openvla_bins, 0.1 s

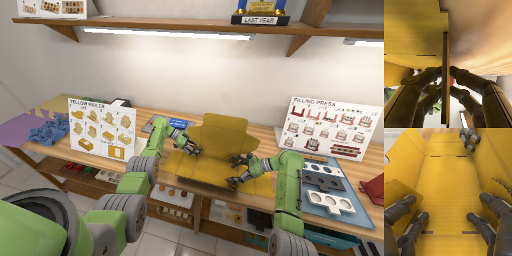R 200 214 721, -76 33 55, 24 -65 72, 96, tips 18 -56 146, 18 57 148, -18 39 149, -18 -41 154. L 45 126 805, 83 55 12, 31 -62 72, 0, tips 18 6 145, 18 -6 146, -18 -5 146, -18 7 146. Base. Camera 674, 0 -75 -67

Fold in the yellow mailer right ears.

136 128 125 128 129 129 173 128 127 128 128 126 127 128 126 127 128 119 125 128 128 128 128 128 128 0 128 128 128 128 128 128 128 128 128 128 128 128 128 128 128
